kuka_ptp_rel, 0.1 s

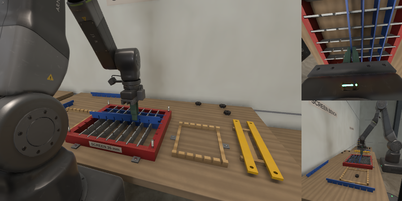R joints -4 31 114 -4 35 -84, 410 -52 76, 0 -4 -100, 100 2 0, 4. Torso joints 495. Base. Camera -61 -279 345, 88 30 -36, 31 -95 -2

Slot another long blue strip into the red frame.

PTP_REL {A1 0.01, A2 0.29, A3 0.09, A4 -0.04, A5 -0.38, A6 0.03}
GRIP(0.0)
